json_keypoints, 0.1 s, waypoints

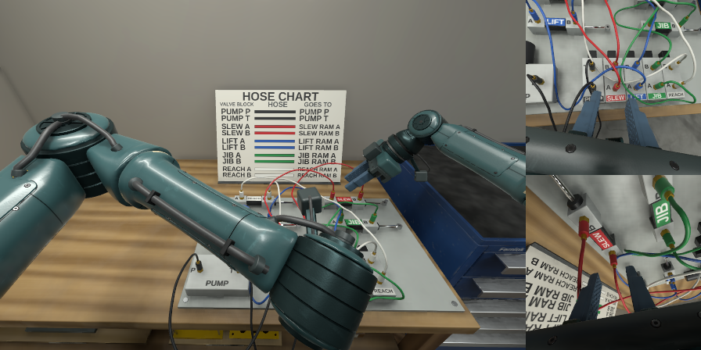R 610 -235 986, 16 57 -80, -96 27 0, 33. L 329 -76 1014, 58 -15 -80, -27 -96 -1, 33. Base. Head 0 34. Camera 117 -1 1344, 83 0 -56, 0 -100 0
{"right": {"points": [590.2, -304.1, 1082.2, 635.4, -242.4, 985.9, 584.0, -228.2, 985.6]}, "left": {"points": [260.2, -57.2, 1110.4, 322.2, -101.1, 1013.8, 336.3, -50.0, 1014.2]}, "base": [0.0, 0.0, 0.000], "head": [0.000, 0.599]}

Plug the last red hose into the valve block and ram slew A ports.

{"right": {"points": [540.8, -327.5, 1147.1, 594.2, -268.3, 1050.8, 526.8, -249.6, 1050.3]}, "left": {"points": [285.6, 61.1, 1165.4, 335.0, 11.9, 1061.6, 365.1, 75.0, 1069.9]}, "base": [0.1, -0.2, 0.000], "head": [-0.008, 0.603]}
